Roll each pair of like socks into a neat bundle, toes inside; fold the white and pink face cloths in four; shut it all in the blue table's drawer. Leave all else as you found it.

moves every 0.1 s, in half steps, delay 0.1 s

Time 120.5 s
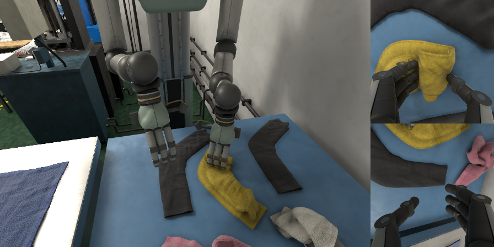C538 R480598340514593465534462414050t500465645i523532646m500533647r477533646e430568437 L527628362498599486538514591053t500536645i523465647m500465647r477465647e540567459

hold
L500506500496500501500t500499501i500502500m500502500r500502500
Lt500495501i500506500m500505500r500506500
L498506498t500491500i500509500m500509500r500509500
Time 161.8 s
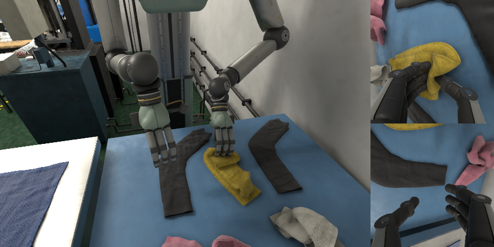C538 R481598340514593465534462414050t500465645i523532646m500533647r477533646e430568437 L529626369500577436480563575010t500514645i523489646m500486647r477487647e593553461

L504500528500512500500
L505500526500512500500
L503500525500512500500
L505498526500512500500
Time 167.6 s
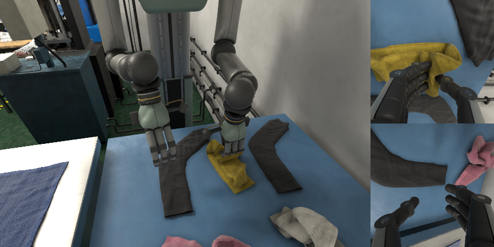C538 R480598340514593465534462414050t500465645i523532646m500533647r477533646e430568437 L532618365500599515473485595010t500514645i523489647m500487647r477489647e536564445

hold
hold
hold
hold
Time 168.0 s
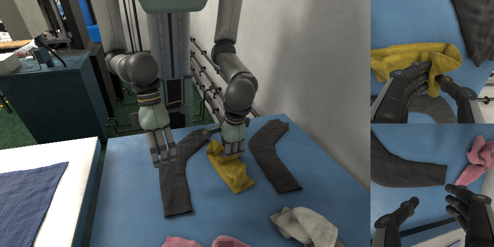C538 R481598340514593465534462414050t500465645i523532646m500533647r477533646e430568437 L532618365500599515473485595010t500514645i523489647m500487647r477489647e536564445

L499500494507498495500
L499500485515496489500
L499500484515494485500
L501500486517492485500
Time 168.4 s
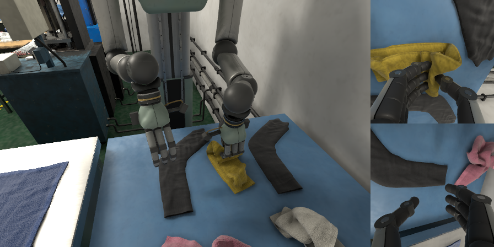C538 R481598340514593465534462414050t500465645i523532646m500533647r477533646e430568437 L532619363505597522470480593010t500514645i523489647m500487647r477489647e538561437

L503502486519494490500
L501504488518494492500
L501506488520494494500
L499508487520494494500
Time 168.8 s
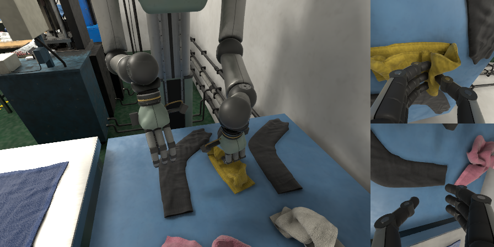C538 R481598340514593465534462414050t500465645i523532646m500533647r477533646e430568437 L532620360511593536464470588010t500514645i523489647m500487647r477489647e538555425

L499510487520494494500
L500512490519494496500
L502510490517496497500
L499508494513496499500
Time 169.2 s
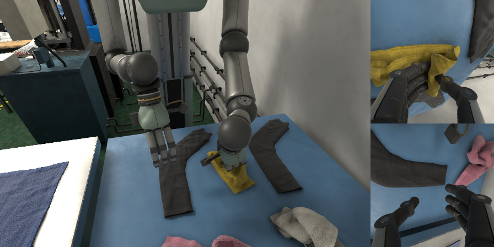C538 R480598340514593465534462414050t500465645i523532646m500533647r477533646e430568437 L532622357513585551459458581010t500514645i523489647m500487647r477489647e539545411

L497508495512496501500
L502506498508498500500
L503498503502500498500
hold
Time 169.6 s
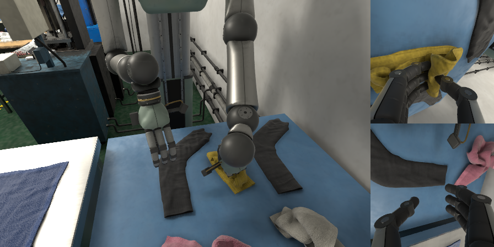C538 R480598340514593465534462414050t500465645i523532646m500533647r477533646e430568437 L532624355513581557457452577010t500514645i523489647m500487647r477489647e537531400

hold
hold
hold
hold
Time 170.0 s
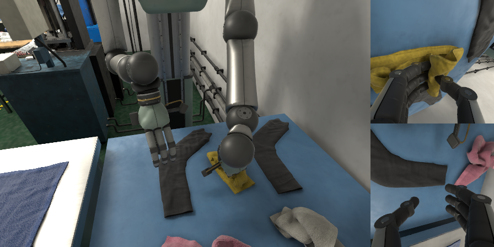C538 R480598340514593465534462414050t500465645i523532646m500533647r477533646e430568437 L532624356513581557457453577010t500514645i523489647m500487647r477489647e537532400

hold
hold
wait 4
L495498503493500503500t500500499i500499500
L499498504483500504500t500506500i500493500m500494500r500493500
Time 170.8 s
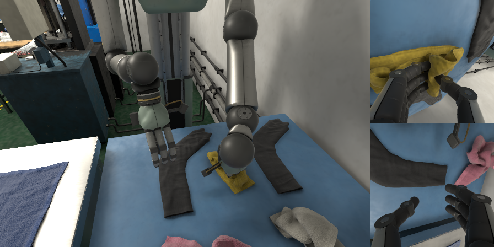C538 R480598340514593465534462414050t500465645i523532646m500533647r477533646e430568437 L532624355512582556457454578010t500514645i523489647m500487647r477489647e538535402

L506496509479500504500t500515500i500484500m500486500r500485500
L506494509477500503500t500518500i500481500m500484500r500484500
L501496506472500506500m500487500r500485500
L501498504470500506500r500491500
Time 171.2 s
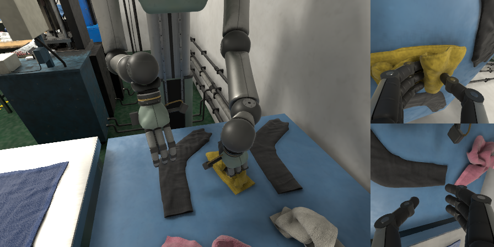C538 R481598340514593465534462414050t500465645i523532646m500533647r477533646e430568437 L532624356509591540459467585039t500529645i523472647m500473647r477474647e539551419

L504498501472500506500
L502496498478500506500
L502498498483500504500
L505498497485500503500
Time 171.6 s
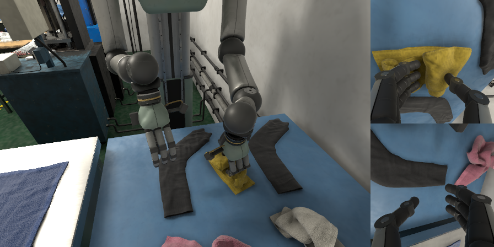C538 R481598340514593465534462414050t500465645i523532646m500533647r477533646e430568437 L533623355505597523460481589046t500533645i523469647m500470647r477469647e540558430

L505500497487500503500
L503498497489500502500
L503498497491500502500
L503500497492500500500
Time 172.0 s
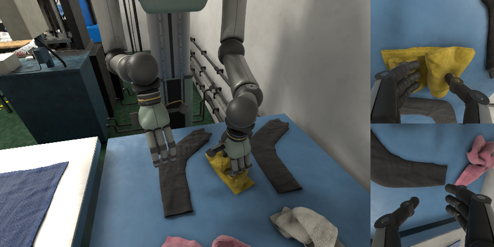C538 R481598340514593465534462414050t500465645i523532646m500533647r477533646e430568437 L534623353503599515460487591046t500533645i523469647m500469647r477469647e541560433

L503500497494500501500
L503500497494500501500
L503498497494500501500
L505500497496500501500
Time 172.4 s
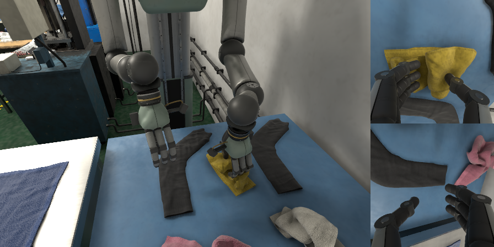C538 R481598340514593465534462414050t500465645i523532646m500533647r477533646e430568437 L534624352503599510460492591046t500533645i523469647m500469647r477469647e542561435

L505500497496500501500
L503498497496500501500
L500498498t500499500
L500490500
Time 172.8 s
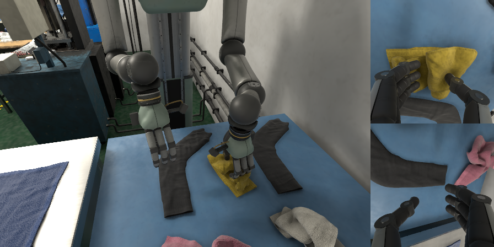C538 R481598340514593465534462414050t500465645i523532646m500533647r477533646e430568437 L535624351502600508460493591046t500533645i523469647m500469647r477469647e542561435

L500474500
L499464506493500503500
L495462513485500503500
L494470519479500504500
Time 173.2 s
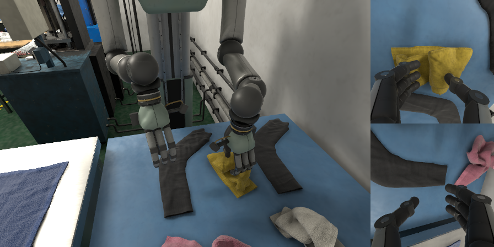C538 R480598340514593465534462414050t500465645i523532646m500533647r477533646e430568437 L535617352501600503460498592046t500532645i523469647m500469647r477469647e540562439

L493478521474500507500
L495488522472500506500
L495494522470500506500
L493496521470500506500
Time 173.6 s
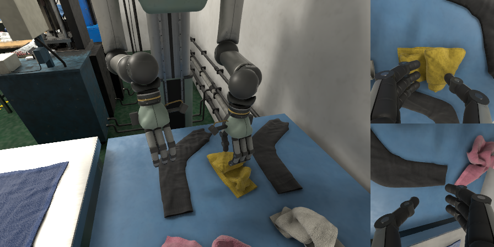C538 R480598340514593465534462414050t500465645i523532646m500533647r477533646e430568437 L533614355496598482460515590045t500532645i523469647m500469647r477469647e541567454

L493498521470500506500
L495498515476500505500e530506549
L496498509489500504500e516502520
Le504500501
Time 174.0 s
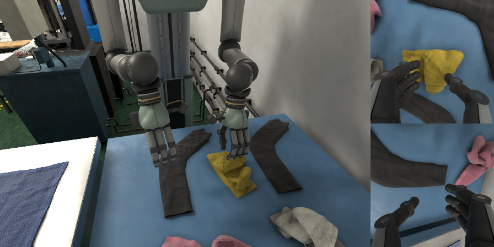C538 R481598340514593465534462414050t500465645i523532646m500533647r477533646e430568437 L532614358493594466459528587045t500532645i523469647m500469647r477469647e546568465

hold
hold
hold
hold
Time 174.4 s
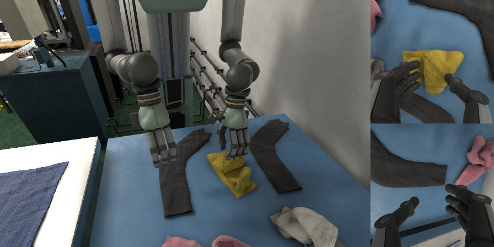C538 R481598340514593465534462414050t500465645i523532646m500533647r477533646e430568437 L532614358493594467459528587045t500532645i523469647m500469647r477469647e546568465

hold
hold
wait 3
B500498500
B500489500
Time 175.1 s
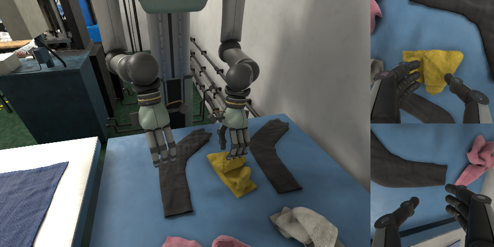C538 R481598340514593465534462414050t500465645i523532646m500533647r477533646e430568437 L532614358493594467459528587045t500532645i523469647m500469647r477469647e546568465

B500475500
B500464500
B500464500
B500476499
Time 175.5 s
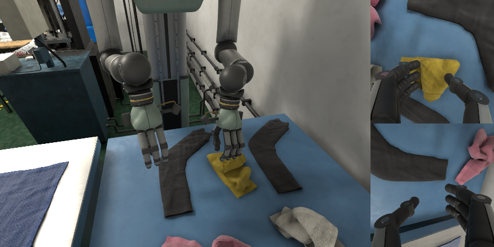C538 R470598338514593465534462414050t500465645i523532646m500533647r477533646e418568435 L521614356493594467459528587045t500532645i523469647m500469647r477469647e534568462

hold
hold
hold
hold
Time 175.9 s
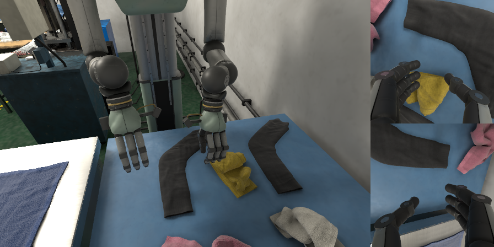C538 R466598337514593465534462414050t500465645i523532646m500533647r477533646e415568434 L517614355493594467459528587045t500532645i523469647m500469647r477469647e531568462

hold
hold
hold
hold
